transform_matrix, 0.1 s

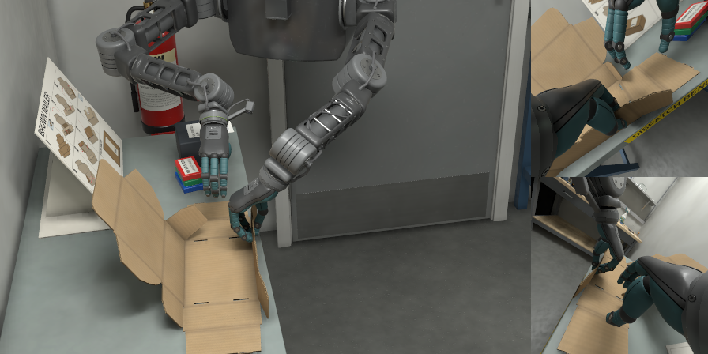R 640 24 907, 26 8 -96, 92 29 27, 63, tips 15 8 125, 21 86 125, 4 85 125, -13 86 121. L 723 117 857, -2 3 -100, -32 95 3, 0, tips 16 -38 124, 21 -50 125, 4 -50 125, -13 -49 121. Base. Camera 2157 675 1897, -81 -29 -51, -31 95 -5
right matrix: -0.297 0.918 0.263 0.640 0.955 0.288 0.076 0.024 -0.006 0.273 -0.962 0.907; gripper: 0.063; thumb: 0.015 0.008 0.125; index: 0.021 0.086 0.125; middle: 0.004 0.085 0.125; ring: -0.013 0.086 0.121
left matrix: -0.946 -0.325 -0.016 0.723 -0.325 0.945 0.031 0.117 0.005 0.035 -0.999 0.857; gripper: 0.000; thumb: 0.016 -0.038 0.124; index: 0.021 -0.050 0.125; middle: 0.004 -0.050 0.125; ring: -0.013 -0.049 0.121
base: 0.000 0.000 0.000

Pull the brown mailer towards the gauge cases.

right matrix: -0.296 0.919 0.261 0.640 0.955 0.287 0.075 0.024 -0.006 0.272 -0.962 0.907; middle: 0.004 0.086 0.126
left matrix: -0.945 -0.327 -0.015 0.723 -0.327 0.944 0.033 0.117 0.004 0.036 -0.999 0.857; thumb: 0.021 -0.077 0.101; index: 0.018 -0.026 0.112; middle: 0.005 -0.039 0.118; ring: -0.012 -0.044 0.119
